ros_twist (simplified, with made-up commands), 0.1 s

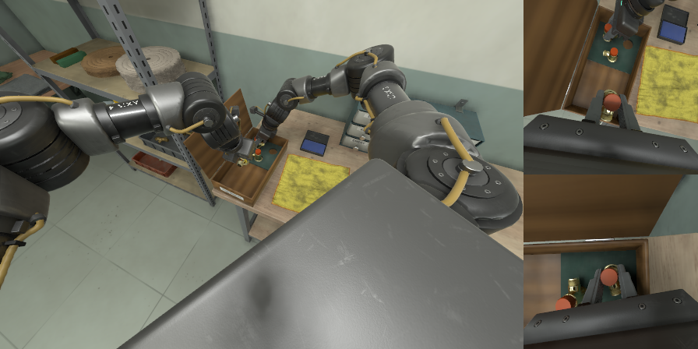R 608 -378 939, 34 26 -91, 61 -79 0, 25. L 461 -222 1090, 23 -36 -91, -84 -54 0, 25. Base. Camera 108 -42 1554, 46 -33 -83, -59 -81 0

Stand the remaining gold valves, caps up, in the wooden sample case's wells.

right_twist: {linear: {x: 0.000, y: 0.000, z: 0.000}, angular: {x: 0.00, y: 0.00, z: 0.00}}
right_gripper: {position: 0.000}
left_twist: {linear: {x: 0.000, y: 0.050, z: 0.028}, angular: {x: 0.02, y: 0.01, z: 0.03}}
left_gripper: {position: 0.000}
cmd_vel: {linear: {x: 0.000, y: 0.000}, angular: {z: 0.00}}
